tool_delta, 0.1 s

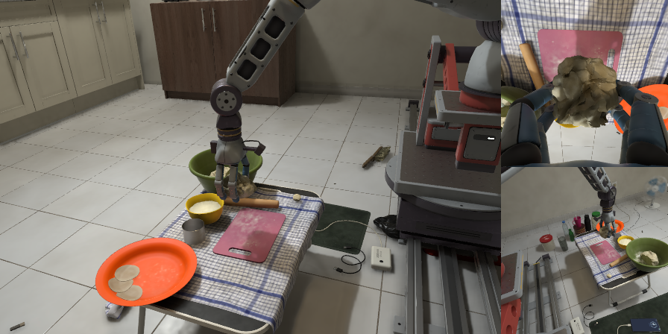R -65 480 842, 1 100 0, -30 0 -95, 61, tips 19 -39 147, 18 38 147, -18 33 147, -18 -36 147. Camera 879, -2 44 90, 100 5 0

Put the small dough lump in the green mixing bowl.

R479447499500500500485t500503500i500496500m500498500r500502500
